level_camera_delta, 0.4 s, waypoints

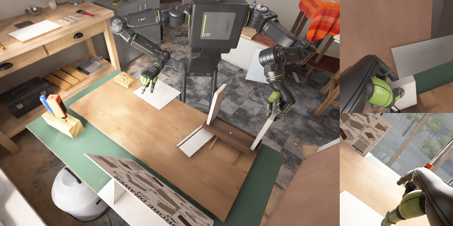R -114 686 781, -28 84 -47, -44 -55 -71, 55, tips 15 0 126, 15 96 126, 6 44 75, -10 40 66, -22 39 60. L 400 529 464, -25 90 -35, -81 0 59, 1, tips 15 -35 124, 16 -58 126, 7 -45 63, -10 -43 56, -22 -42 51. Base. Camera 1594, 1 74 67, 100 -1 0

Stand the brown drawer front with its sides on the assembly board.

R487466429515491520480t500514498i500480500m500501500r500501500l501500500 L500500500500500500499t506462479i510543471m500501501r500501500l501500500 B500500500
